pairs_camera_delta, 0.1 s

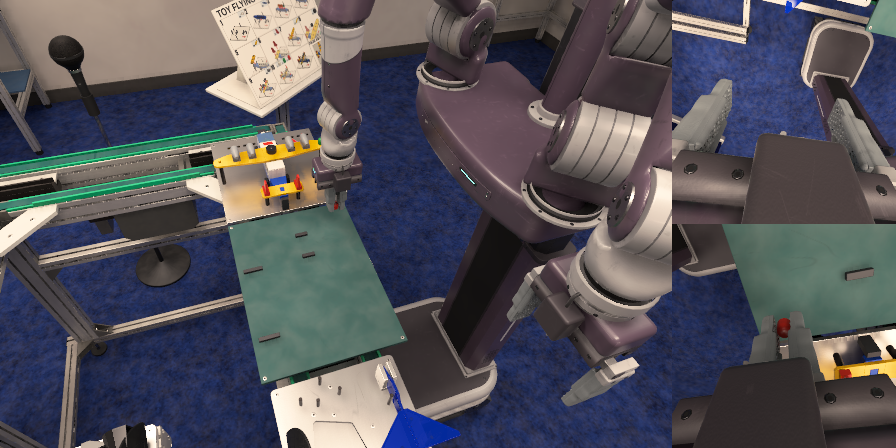R -2 -46 953, -3 66 75, -95 21 -23, 13. L 241 143 486, -3 66 75, -32 -72 62, 94. Base. Camera 1685, 3 -66 -75

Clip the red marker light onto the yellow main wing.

R: position x=-26 y=-36 z=-22 rotation rx=+0.1 ry=+0.0 rz=+0.0 grip=-4 | L: position x=+1 y=+0 z=+0 rotation rx=-0.1 ry=+0.0 rz=+0.0 | base forward=+0 left=+0 turn_left=+0.0
